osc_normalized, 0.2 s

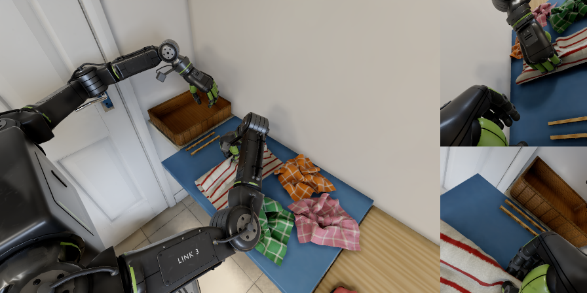R 559 -15 52, 0 -8 -100, 0 100 -8, 4, tips 16 33 121, 20 51 123, 4 53 124, -13 56 121, -27 55 110. L 608 179 181, 15 8 -99, -42 91 1, 31, tips 15 -24 124, 21 -69 125, 4 -69 126, -12 -70 122, -27 -71 109. Base. Camera 192 -406 669, 44 54 -72, 74 -67 -4

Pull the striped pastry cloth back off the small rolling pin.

[0.006, 0.049, 0.028, 0.143, -0.001, -0.001, 1.00, -0.004, 0.027, -0.006, -0.004, -0.027, -0.007, -0.001, -0.025, -0.002, 0.000, 0.000, 0.000, -0.001, -0.015, 0.000, 0.003, 0.001, -0.002, 0.000, 0.000, 0.000, 0.36, 0.000, 0.000, 0.000, 0.000, 0.000, 0.000, 0.000, 0.000, 0.000, 0.000, 0.000, 0.000, 0.000, 0.000, 0.000, 0.000, 0.000, 0.000]
